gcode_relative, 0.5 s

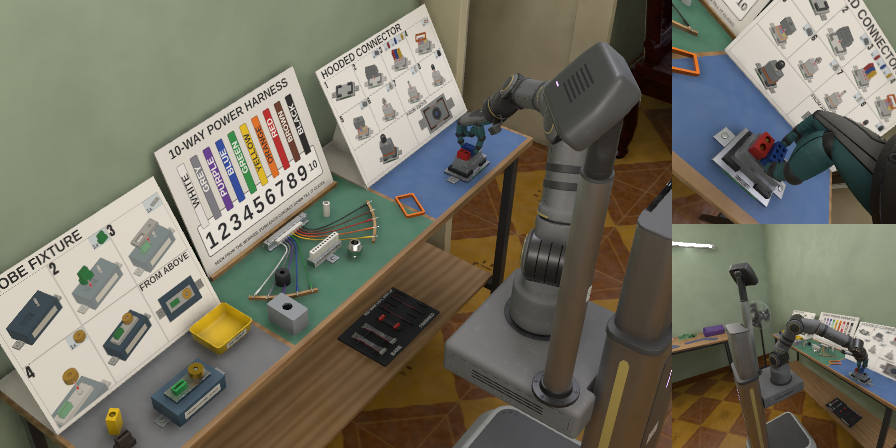R 438 -306 64, 1 -1 -100, 100 1 1, 13, tips 13 20 104, 13 55 105, 5 37 53. Base. Camera -499 1312 1372, 49 -59 -64, -78 -63 -2

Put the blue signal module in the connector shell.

G91 G1 X0.0 Y-0.1 Z-5.1 A0.0 B0.0 C0.0 S0.2
